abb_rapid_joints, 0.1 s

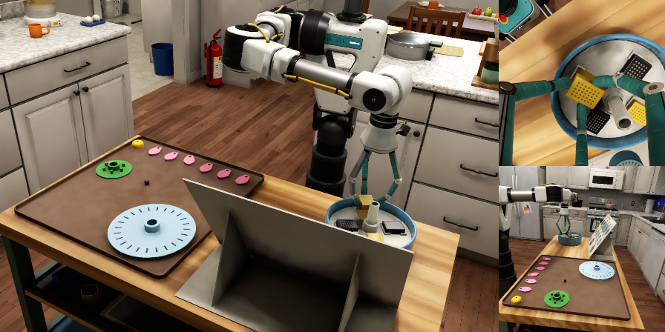R joints 98 -2 -94 79 -84 87 -125, 441 197 98, 0 0 -100, 90 43 0, 34, tips 0 -22 198, 21 11 199, -21 12 199. Torso joints 343. Base. Camera 1444 299 728, -80 -33 -50, -41 91 5
MoveAbsJ [98.0,-1.8,-94.1,79.3,-83.9,87.1,-124.9], vmax, fine, tool0;
g_MoveTo 33.8;
Set_thumb [0.0,-21.9,198.1];
Set_index [20.8,11.2,198.7];
Set_middle [-21.2,11.9,198.6];
Set_torso [343.4];
Set_base [0.0,0.0,0.0];

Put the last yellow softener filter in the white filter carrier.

MoveAbsJ [96.7,-1.9,-95.0,79.7,-85.2,85.6,-124.5], vmax, fine, tool0;
g_MoveTo 19.0;
Set_thumb [0.0,-17.0,197.0];
Set_index [7.8,6.7,195.3];
Set_middle [-7.6,7.3,194.6];
